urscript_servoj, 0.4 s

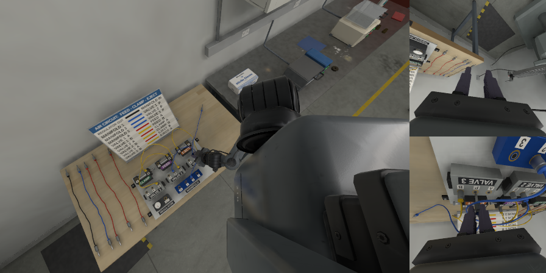R joints -27 38 -52 109 62 -43 38, 235 -294 108, 55 -30 -77, 48 88 0, 12. L joints -48 27 -8 130 10 -38 7, 301 277 215, 68 -1 -73, 18 97 16, 31. Torso joints 738. Base. Head -87 67. Camera 163 -58 966, 2 -39 -92, -100 -5 0
servoj([-0.4734, 0.6662, -0.9000, 1.9049, 1.0771, -0.7503, 0.6555]) # right
rq_move(221) # right
servoj([-0.8417, 0.4722, -0.1373, 2.2616, 0.1762, -0.6561, 0.1135]) # left
rq_move(170) # left
set_torso([0.738])
set_base([0.000, 0.000, 0.0000])
set_head([-1.5186, 1.1732])

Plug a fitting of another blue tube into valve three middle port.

servoj([-0.4680, 0.6577, -0.8979, 1.8761, 1.0553, -0.7412, 0.6790]) # right
rq_move(254) # right
